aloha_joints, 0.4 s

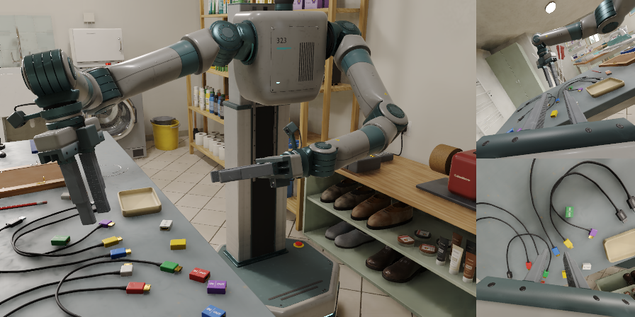R joints 36 71 -13 70 -102 101 -63, 527 -722 90, 14 16 -98, -77 64 0, 40. L joints 57 -12 -83 65 -28 17 64, 519 -461 110, -5 -100 0, -95 4 -31, 40. Torso joints 649. Camera 1269 -809 418, -84 44 -31, 46 89 -1
[0.997, -0.210, -1.453, 1.134, -0.486, 0.298, 1.124, 0.32, 0.630, 1.241, -0.234, 1.216, -1.788, 1.757, -1.103, 0.31, 0.649]

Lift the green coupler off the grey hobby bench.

[0.998, -0.210, -1.453, 1.134, -0.485, 0.298, 1.126, 0.32, 0.290, 1.391, -0.099, 1.112, -1.610, 1.630, -1.411, 0.31, 0.648]
